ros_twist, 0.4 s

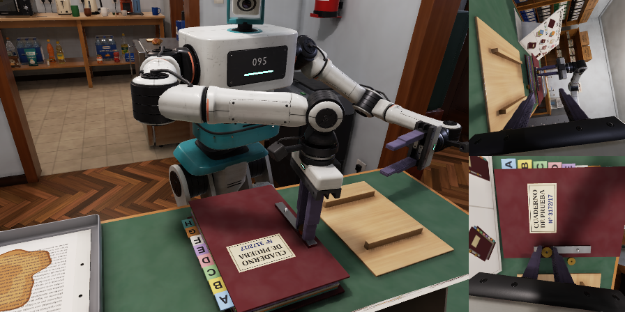R 533 -142 74, 0 0 -100, -94 35 0, 25. L 495 168 134, 0 -100 -5, -1 -5 100, 64. Base. Camera 907 -564 536, -74 48 -48, 53 85 2

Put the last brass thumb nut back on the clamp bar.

right_twist: {linear: {x: 0.000, y: 0.000, z: 0.000}, angular: {x: 0.01, y: -0.01, z: -0.01}}
right_gripper: {position: 0.042}
left_twist: {linear: {x: 0.000, y: 0.000, z: 0.000}, angular: {x: 0.00, y: 0.00, z: 0.00}}
left_gripper: {position: 0.064}
cmd_vel: {linear: {x: 0.000, y: 0.000}, angular: {z: 0.000}}
